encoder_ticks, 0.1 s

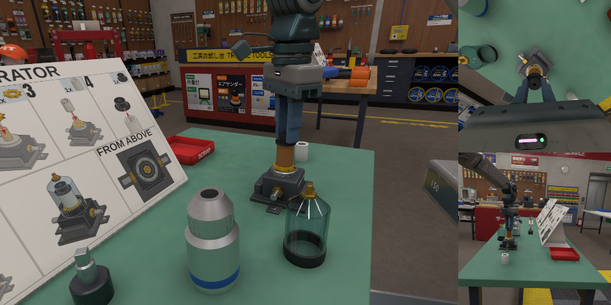R joints 37 35 70 104 -37 67 -168, 521 109 931, 1 0 -100, 55 -83 0, 26. Torso joints 412. Camera 518 579 1085, 21 -90 -38, -98 -22 -3
2467,2452,2841,3231,1631,2807,131,26,412

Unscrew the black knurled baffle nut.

2467,2452,2841,3231,1631,2807,131,43,412
